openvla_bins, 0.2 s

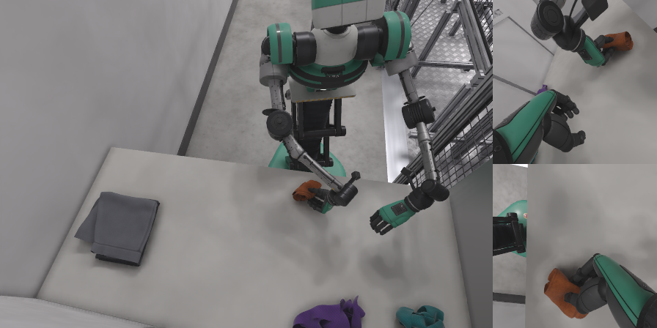R 274 123 1134, -60 -22 77, 46 69 56, 9, tips 16 26 125, 21 49 125, 4 50 127, -13 49 122, -27 49 110. L 494 213 1010, 5 59 80, 96 -25 12, 34, tips 15 -22 124, 21 -71 125, 4 -71 125, -13 -72 122, -28 -74 109. Base. Camera 1950, -8 -49 -87

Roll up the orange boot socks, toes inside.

131 132 129 117 140 122 0 128 128 128 128 128 128 128 128 128 128 128 128 128 128 128 128 128 128 128 128 128 90 128 128 128 128 128 128 128 128 128 128 128 128 128 128 128 128 128 128
